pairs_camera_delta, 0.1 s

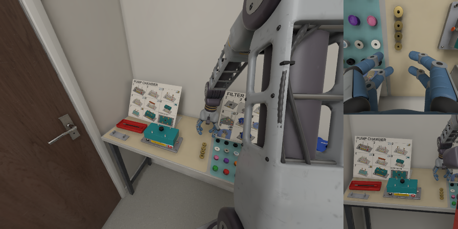R 195 98 667, 0 84 55, -95 -18 27, 52, tips 18 -43 147, 18 25 146, -18 24 146, -18 -25 146. Base. Head -18 33. Camera 541, 0 -84 -54

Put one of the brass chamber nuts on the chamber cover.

position x=+7 y=+23 z=+14 rotation rx=+0.1 ry=+2.2 rz=+1.5 grip=-10 thumb thumb_x=+0 thumb_y=+11 thumb_z=+0 index index_x=+0 index_y=+0 index_z=+0 middle middle_x=+0 middle_y=+0 middle_z=-1 ring ring_x=+0 ring_y=-1 ring_z=-1 | base forward=+0 left=+0 turn_left=+0.0 | head pan=+0.1 tilt=+0.0
